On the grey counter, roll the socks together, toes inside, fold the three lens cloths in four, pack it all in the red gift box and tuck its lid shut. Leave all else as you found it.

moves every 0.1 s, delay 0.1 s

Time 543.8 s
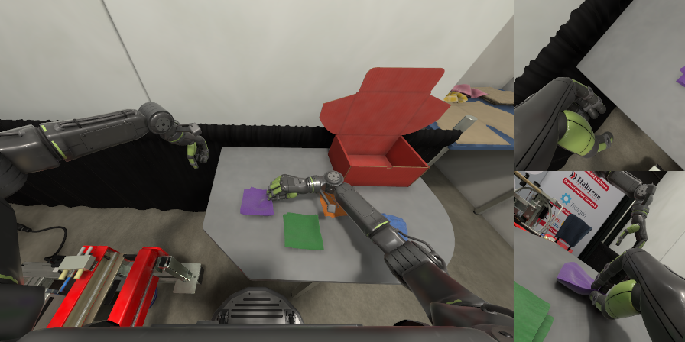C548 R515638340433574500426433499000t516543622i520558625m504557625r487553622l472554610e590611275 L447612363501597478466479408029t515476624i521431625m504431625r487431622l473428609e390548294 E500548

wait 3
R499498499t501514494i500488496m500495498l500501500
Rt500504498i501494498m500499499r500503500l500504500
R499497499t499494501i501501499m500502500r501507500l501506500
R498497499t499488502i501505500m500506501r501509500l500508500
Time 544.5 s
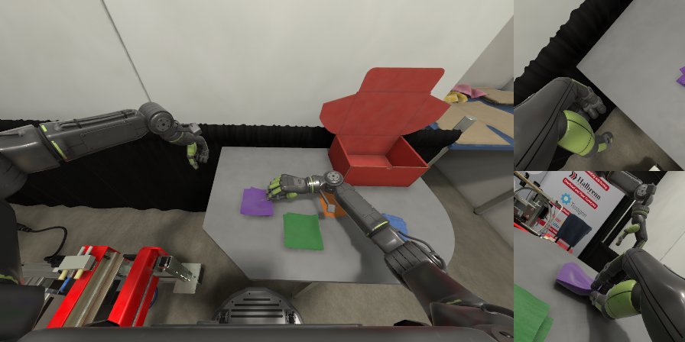C548 R514638340433574500426433500001t516541622i521557625m504558625r487556622l473557609e590611275 L447612363501597478466479408029t515476624i521431625m504431625r487431622l473428609e390548294 E500548

Rt499486502i500508500m500507500r500509500l500506500
R498498499i500507501m500506501r500507500l500507500
R498497499t500493501i500506500m500505500r500506500l500508500
Rr500504500
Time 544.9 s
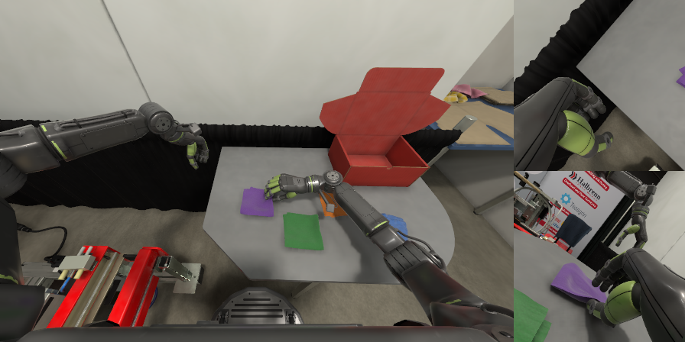C548 R514637340433574500426433500021t515529624i521565625m504565625r487565622l473564610e590611275 L447612363501597478466479408029t515476624i521431625m504431625r487431622l473428609e390548294 E500548

R500498499i500502500
hold
hold
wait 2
R507498499500501498500
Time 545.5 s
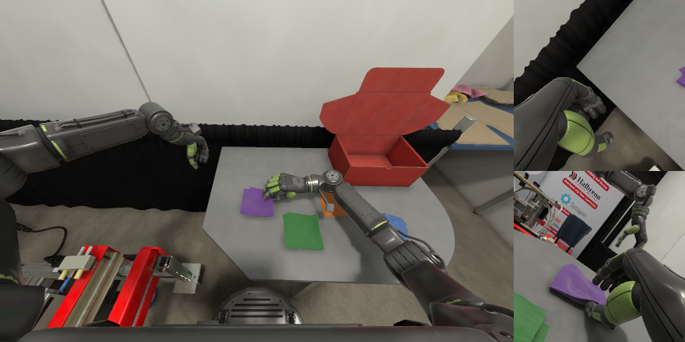C548 R513637340433574500426433499026t515526625i521567625m504567625r487568622l473570609e590611275 L447612363501597478466479408029t515476624i521431625m504431625r487431622l473428609e390548294 E500548

R514497499500501495500
R520495499500501491500
R521492499500500489500t500499500i500501500m500501500r500501500l500501500
R518488499500502488500
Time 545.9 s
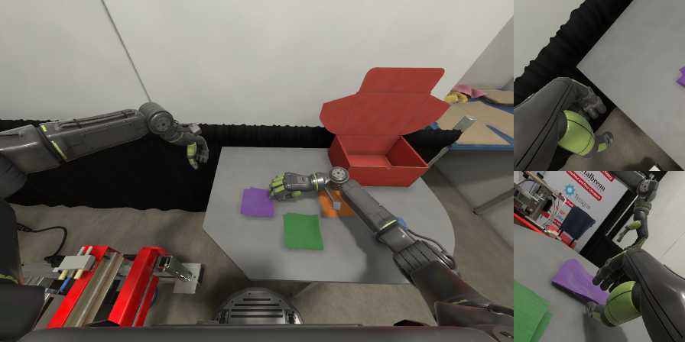C548 R520636340441580501420441501026t515526625i521567625m504567625r487568622l473570609e594609274 L447612363501597478466479408029t515476624i521431625m504431625r487431622l473428609e390548294 E500548

R512485498500504488500t500498500i500502500m500502500r500502500l500502500
R509481496500506489500e521481499
R507478494499509490500t500498500i500502500m500502500r500502500l500502500
R505475493499512491500
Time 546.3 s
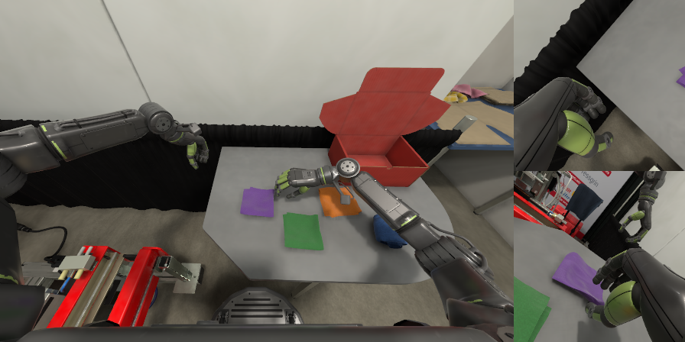C548 R526630339455589503411455507030t515524625i521569625m504569625r487570622l473571609e603601274 L447612363501597478466479408029t515476624i521431625m504431625r487431622l473428609e390548294 E500548

R504474492498514491500t500498500i500502500m500502500r500502500l500502500
R505475492498514492500
R505475492499515493500t500498500i500502500m500502500r500502500l500502500
R506477491499515494500
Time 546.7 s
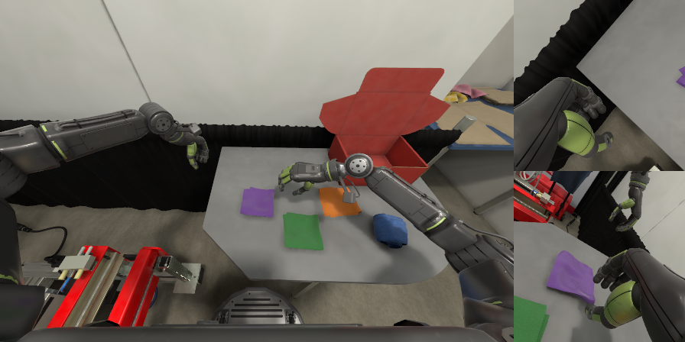C548 R528620336469595509409467526033t515523625i521571625m504571625r487572622l472573609e612593271 L447612363501597478466479408029t515476624i521431625m504431625r487431622l473428609e390548294 E500548

R507479491498514494500t500498500i500502500m500502500r500502500l500503500
R510482491497513495500m500502500
R513483491498513496500t501497500i500502500m500503500r500503500l500503500
R516485491498512496500i500502500r500502500
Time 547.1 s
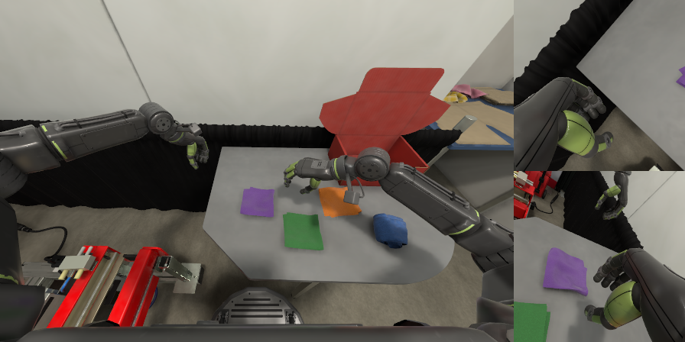C548 R532611333479597512414476545037t514521625i521573625m504573625r487574622l472576610e617586269 L447612363501597478466479408029t515476624i521431625m504431625r487431622l473428609e390548294 E500548

R518486490497512495500t500497500i500503500m500503500r500503500l500502500
R520486490497513496500t500498500
R523487490497513496500t500497500i500502500m500502500r500503500l500503500
R525488489497513497500
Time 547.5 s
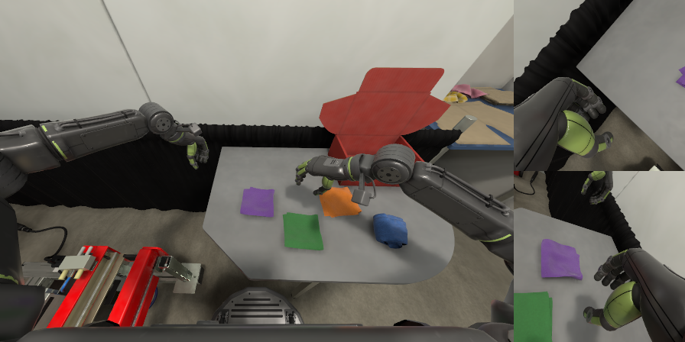C548 R542605328488599511425484564044t515518625i521576626m504577625r487577622l472579610e624577262 L447612363501597478466479408029t515476624i521431625m504431625r487431622l473428609e390548294 E500548

R527488489497513497500t500497500i500502500m500502500r500502500l500503500
R529489488497513497500i500502500
R528490488497512498500t500498500i500502500m500502500r500502500
R523493490498510499500
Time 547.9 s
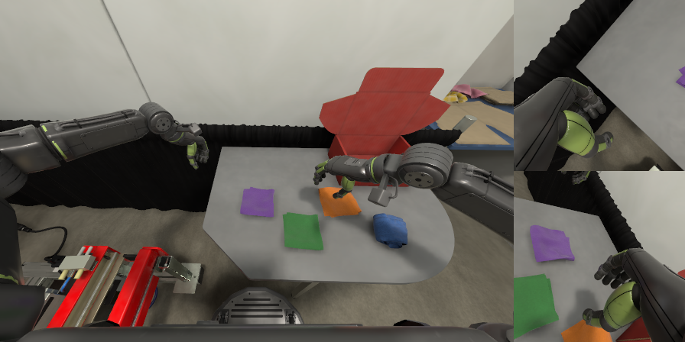C548 R553601324494599509436489576048t515515625i521578625m504578625r487579622l472581610e628570255 L447612364501597478466479408029t515476624i521431625m504431625r487431622l473428609e390548294 E500548

R516495493498507499500r500501500
R508497496
R502499498500501500500
hold
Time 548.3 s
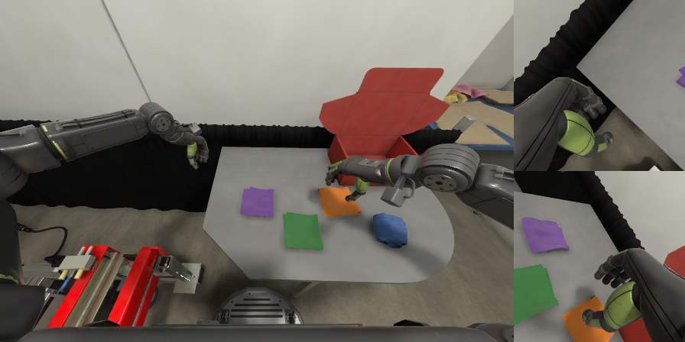C548 R559600322495600508443491582050t515514625i521579625m504579625r487580622l472581610e631563248 L447612364501597478466479408029t515476624i521431625m504431625r487431622l473428609e390548294 E500548

R500499499
L501498498t500501500i500499500m500499500r500499500l500499500
L505498497500504501500
L510498495499508502500t500502500i500497500m500498500r500497500l500498500
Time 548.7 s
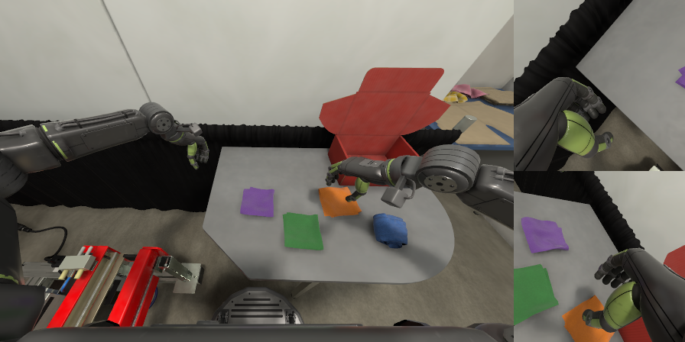C548 R559600322495600508443491582050t515514625i521579625m504579625r487580622l472581610e631562248 L448612363500597478464479409030t515476624i521431625m504430625r487430622l473428609e390548294 E500548

L516498492499512502500m500498500
L521497490499514503500t500503500i500497500m500497500r500497500l500497500
L524497490499515503500e513494510
Re500500502 L525497490499516503500t501503500i500497500m500497500r500497500l500497500e514495513
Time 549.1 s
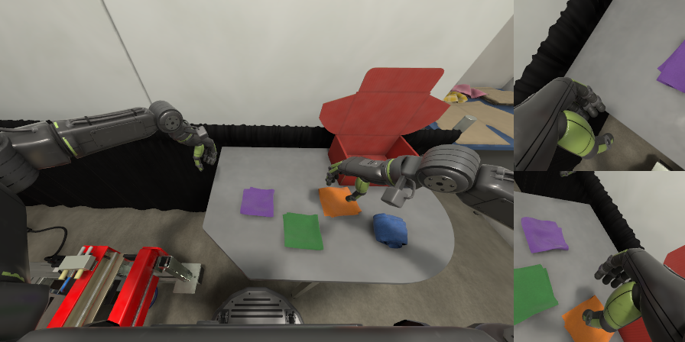C548 R559599322495600508443491582050t515514625i521579625m504579625r487580622l472581610e631562248 L456611360491597477448476418036t514479624i521427625m504427625r487427622l473425609e394547298 E500548

L525498489498516504500i500498500
L525498489498515504500t500503500i500497500m500497500r500497500l500497500
L526499490499515503500
L526499490499515503500t500503500i500498500m500497500r500498500l500497500
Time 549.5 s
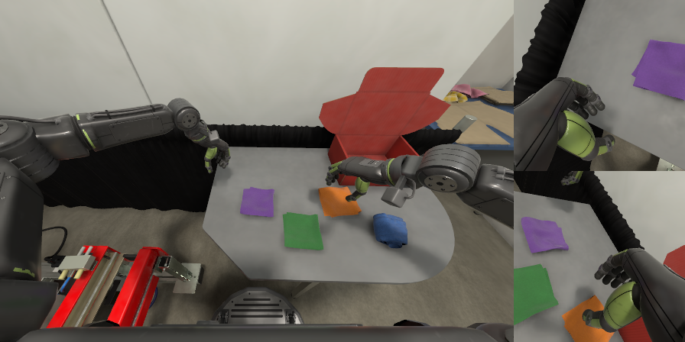C548 R559599322495600508443491582050t515514625i521579625m504579625r487580622l472581610e631562248 L467611355480596478432471433042t515481624i521424625m504424625r487424622l473422609e401546303 E500548

L527499489498514504500
L527499489498514504500i500499500r500499500
L529500489499514504500e525496512
L532501489499513504500
